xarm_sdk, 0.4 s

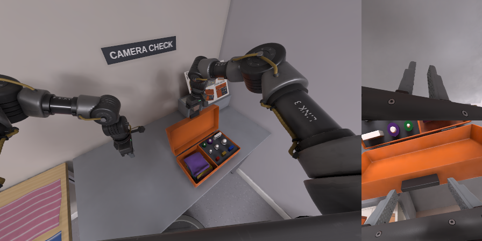R 668 -136 287, 6 4 -100, -51 86 0, 91. L 457 214 223, 0 0 -100, -96 -27 0, 22. Base. Head -5 46. Camera 131 -7 779, 69 -6 -72, -9 -100 0
right.set_servo_cartesian([667.9, -136.2, 287.1, 179.9, 3.9, -149.5])
right.set_gripper_position(704)
left.set_servo_cartesian([457.3, 213.6, 222.9, 179.8, -0.2, -74.6])
left.set_gripper_position(174)
base.move(0.0, 0.0, 0.0)
head.move(-5.0, 46.1)

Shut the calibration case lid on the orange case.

right.set_servo_cartesian([665.0, -137.9, 277.9, 180.0, 4.0, -149.5])
left.set_servo_cartesian([457.5, 213.7, 222.7, 179.8, -0.2, -74.6])
